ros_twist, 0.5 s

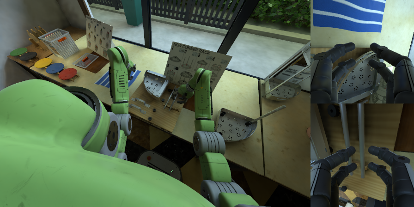R 539 81 73, 0 34 -94, 0 -94 -34, 23, tips 19 -20 147, 18 19 146, -18 19 147, -18 -19 146. L 521 438 177, 47 25 -85, 86 7 50, 27, tips 18 21 147, 18 -21 147, -18 -21 147, -18 21 147. Base. Camera 95 32 676, 47 24 -85, 45 -89 0

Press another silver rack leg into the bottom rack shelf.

right_twist: {linear: {x: 0.002, y: 0.016, z: -0.039}, angular: {x: 0.00, y: 0.00, z: 0.00}}
right_gripper: {position: 0.023}
right_thumb: {thumb_x: 0.000, thumb_y: 0.000, thumb_z: 0.000}
right_index: {index_x: 0.000, index_y: 0.000, index_z: 0.000}
right_middle: {middle_x: 0.000, middle_y: 0.000, middle_z: 0.000}
right_ring: {ring_x: 0.000, ring_y: 0.000, ring_z: 0.000}
left_twist: {linear: {x: 0.000, y: 0.000, z: 0.000}, angular: {x: 0.00, y: 0.00, z: 0.00}}
left_gripper: {position: 0.027}
left_thumb: {thumb_x: 0.000, thumb_y: 0.000, thumb_z: 0.000}
left_index: {index_x: 0.000, index_y: 0.000, index_z: 0.000}
left_middle: {middle_x: 0.000, middle_y: 0.000, middle_z: 0.000}
left_ring: {ring_x: 0.000, ring_y: 0.000, ring_z: 0.000}
cmd_vel: {linear: {x: 0.000, y: 0.000}, angular: {z: 0.000}}
